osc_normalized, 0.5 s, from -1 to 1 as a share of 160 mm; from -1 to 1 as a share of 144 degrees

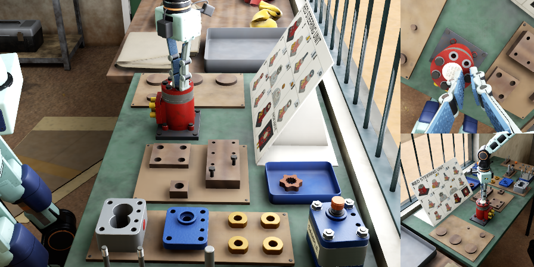R 489 24 968, 0 0 -100, 53 -85 0, 13. Base. Camera 314 -1095 1527, 16 83 -53, 98 -21 -2

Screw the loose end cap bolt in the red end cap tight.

[-0.001, -0.039, -0.004, 0.001, 0.001, -0.421, 0.89, 0.000, 0.000, 0.000]
